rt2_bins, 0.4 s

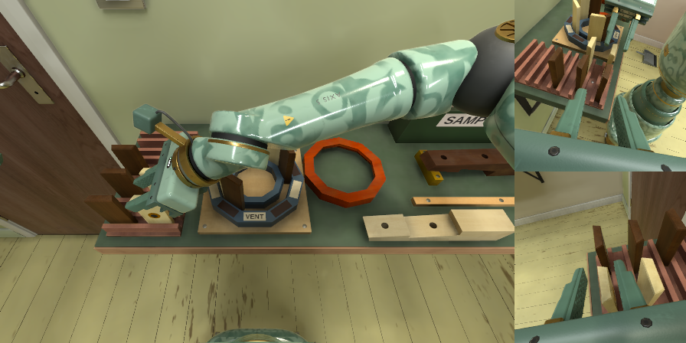R 351 192 136, -1 82 -57, 100 1 1, 34. L 354 392 198, 11 -83 -55, -99 -13 0, 34. Base. Head 0 54. Camera 152 0 470, 59 0 -81, 0 -100 0

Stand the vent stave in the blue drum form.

0 128 130 114 128 129 127 176 128 128 128 128 128 128 176 128 128 128 128 128
